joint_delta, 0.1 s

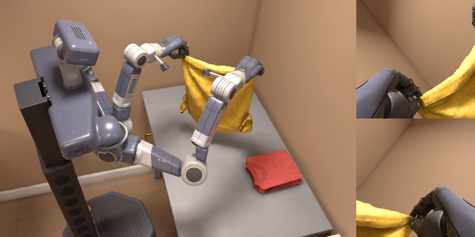R joints 35 81 -30 81 61 -65 -1, 654 -187 1326, 60 30 -74, 66 33 67, 0, tips 17 46 121, 19 59 126, 4 55 125, -12 51 122, -28 53 110. L joints -77 80 25 98 -89 -81 2, 472 14 1325, 58 17 -80, -76 -23 -60, 0, tips 16 -48 120, 23 -58 126, 4 -55 124, -13 -51 121, -28 -52 109. Torso joints 599. Base. Camera -47 -1012 2180, 30 62 -73, 90 -43 0

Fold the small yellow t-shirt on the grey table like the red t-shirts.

R504502508457560508428500t502521489i500481493m501494497r500500500l500500500 L481493474451450460571500t503482490i497518492m501505497r500500500l500500500 B500500500
